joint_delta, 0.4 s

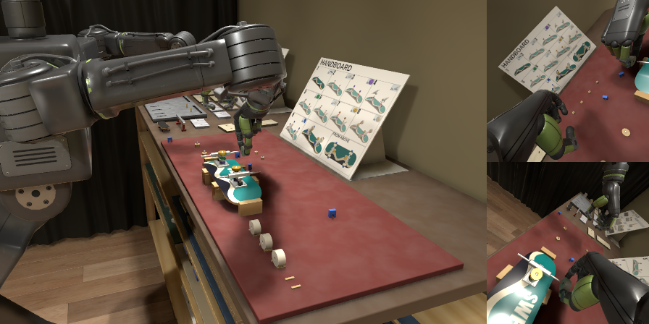R joints 101 15 -110 84 125 -42 -36, 467 76 83, -1 0 -100, 1 100 0, 11, tips 14 30 124, 15 67 125, 7 45 63, -10 43 56, -22 42 51. L joints 107 76 -105 115 81 -55 24, 470 305 130, 0 0 -100, -94 34 0, 13, tips 18 -27 106, 18 -67 108, 6 -44 74, -10 -40 66, -21 -39 59. Torso joints 402. Base. Camera 136 -851 425, 31 88 -36, 94 -34 -1

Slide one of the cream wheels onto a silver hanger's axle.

R503503498513496505508489t501513496i502488496m500500500r500500499l501499501 L500500500500500500500501t500500500i500500500m500500500r500500500l500500500 B500500500
